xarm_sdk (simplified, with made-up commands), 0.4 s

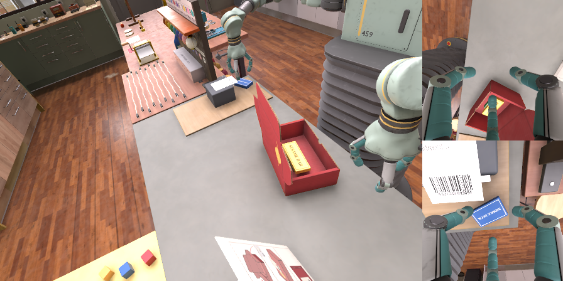R 320 -504 79, 0 0 -100, -69 -73 0, 78, tips 0 -47 147, 41 24 146, -40 24 146. L 448 264 154, -4 1 -100, 79 62 -2, 70, tips 0 43 146, 37 -22 146, -37 -22 146. Base. Camera 854 413 650, -22 -70 -68, -85 48 -23
right.set_servo_cartesian([319.9, -504.4, 78.6, -179.9, 0.1, -43.5])
right.set_gripper_position(469)
right.move_thumb(0.0, -47.1, 146.5)
right.move_index(41.2, 23.7, 146.2)
right.move_middle(-40.5, 23.5, 146.3)
left.set_servo_cartesian([447.8, 263.6, 154.0, -178.8, -1.8, 128.1])
left.set_gripper_position(416)
left.move_thumb(0.0, 42.9, 146.4)
left.move_index(36.7, -21.7, 146.2)
left.move_middle(-37.0, -21.5, 146.4)
base.move(0.0, 0.0, 0.0)

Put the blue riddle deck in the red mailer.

right.set_servo_cartesian([317.9, -503.0, 35.6, -179.9, 0.2, -44.0])
right.set_gripper_position(442)
right.move_thumb(0.0, -44.8, 146.6)
right.move_index(38.9, 22.6, 146.2)
right.move_middle(-38.6, 22.7, 146.2)
left.set_servo_cartesian([447.6, 263.4, 154.1, -178.8, -1.7, 128.1])
left.set_gripper_position(420)
left.move_thumb(0.0, 43.0, 146.2)
left.move_index(37.0, -22.0, 146.2)
left.move_middle(-37.0, -21.4, 146.4)
base.move(-0.1, 0.1, 0.0)
